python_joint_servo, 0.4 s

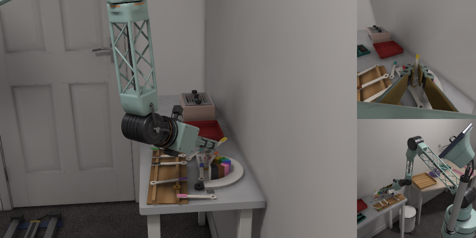R joints -2 61 115 -46 -59 3, 907 232 97, 62 63 -47, 72 -70 0, 10. Torso joints 220. Base. Camera 723 -995 649, 6 93 -35, 100 -8 -2
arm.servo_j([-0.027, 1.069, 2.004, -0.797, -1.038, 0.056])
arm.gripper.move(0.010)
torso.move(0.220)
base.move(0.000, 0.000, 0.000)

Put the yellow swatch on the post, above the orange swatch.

arm.servo_j([-0.025, 1.086, 2.000, -0.794, -1.045, 0.046])
arm.gripper.move(0.008)
